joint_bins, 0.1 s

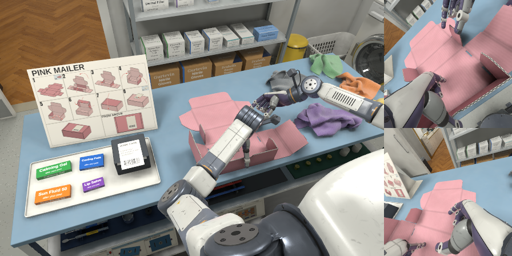R joints 45 41 -54 69 99 -48 28, 623 -173 97, -23 80 -55, 94 3 -35, 52, tips 15 1 124, 15 92 125, 6 44 75, -10 40 66, -21 39 59. L joints 41 5 -60 82 25 -91 54, 497 -47 35, -37 2 -93, -93 6 37, 70, tips 15 9 122, 16 -108 123, 6 -44 74, -10 -40 66, -22 -39 60. Torso joints 821. Base. Camera -1 325 833, 64 -23 -74, -33 -94 1

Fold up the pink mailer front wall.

129 121 127 114 130 122 129 138 128 128 128 128 128 128 128 128 128 128 128 128 128 128 128 128 128 128 128 128 128 128 193 128 128 128 128 129 128 128 128 128 128 128 128 128 128 128 128 128 128 128
